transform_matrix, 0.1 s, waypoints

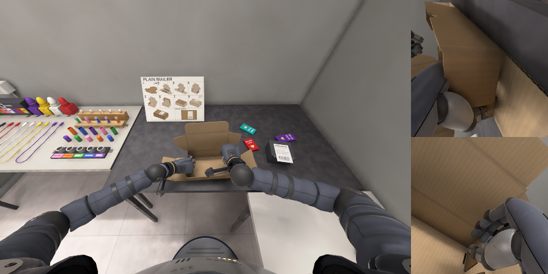R 499 -89 118, 37 3 -93, 93 7 37, 10, tips 15 35 124, 21 59 125, 4 59 125, -12 60 122, -28 62 109. L 519 90 28, 77 -4 -63, 9 99 5, 0, tips 11 -37 124, 21 -49 125, 5 -48 124, -12 -47 121, -27 -49 110. Base. Head 0 48. Camera 126 -1 672, 67 0 -74, 0 -100 0
right matrix: -0.079 0.926 0.369 0.499 0.997 0.075 0.026 -0.089 -0.003 0.370 -0.929 0.118; gripper: 0.010; thumb: 0.015 0.035 0.124; index: 0.021 0.059 0.125; middle: 0.004 0.059 0.125; ring: -0.012 0.060 0.122; little: -0.028 0.062 0.109
left matrix: -0.628 0.087 0.773 0.519 0.093 0.995 -0.036 0.090 -0.772 0.050 -0.633 0.028; gripper: 0.000; thumb: 0.011 -0.037 0.124; index: 0.021 -0.049 0.125; middle: 0.005 -0.048 0.124; ring: -0.012 -0.047 0.121; little: -0.027 -0.049 0.110
base: 0.000 0.000 0.000
head: -0.001 0.837

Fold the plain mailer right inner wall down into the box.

right matrix: -0.077 0.926 0.370 0.469 0.997 0.073 0.024 -0.059 -0.005 0.371 -0.929 0.118; gripper: 0.045; thumb: 0.015 0.015 0.124; index: 0.021 0.079 0.125; middle: 0.004 0.080 0.125; ring: -0.012 0.078 0.122; little: -0.028 0.081 0.109
left matrix: -0.639 0.101 0.763 0.519 0.104 0.994 -0.045 0.092 -0.763 0.051 -0.645 0.015; thumb: 0.018 -0.071 0.107; index: 0.019 -0.030 0.115; middle: 0.005 -0.042 0.120; ring: -0.011 -0.044 0.120
head: 0.003 0.837
